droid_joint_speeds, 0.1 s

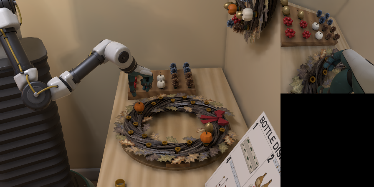R joints 5 33 113 40 -77 -7, 457 -325 93, 0 0 -100, 94 35 0, 46, tips 15 16 124, 24 77 125, 6 77 125, -10 40 62, -21 39 56. Torso joints 416. Base. Camera 30 -1437 721, 31 82 -47, 92 -39 -6

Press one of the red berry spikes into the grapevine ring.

[0.45, -0.90, -0.29, -0.75, -0.35, -0.32, 0.53, 0.002, 0.015, 0.000, 0.000, 0.000, 0.000, 0.000, 0.000, 0.000, 0.000, -0.002, 0.013, 0.005, -0.008, 0.011, 0.000, 0.000, 0.000, 0.00]
